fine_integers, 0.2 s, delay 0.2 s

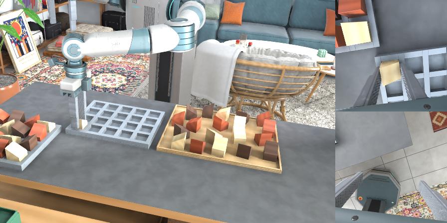R 514 -93 257, 0 0 -100, 0 -100 0, 128. L 734 282 39, 0 0 -100, -89 -46 0, 43. Base. Camera 1329 1114 620, -70 -54 -47, -64 77 7
51395,-9344,25679,31402,-6,-38,12800,73374,28231,3903,-26833,16338,4,4287,0,0,0

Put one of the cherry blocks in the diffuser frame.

51409,-9338,25677,31400,-6,-37,12800,72204,29209,11769,-26830,16330,8,4287,1,-16,-5
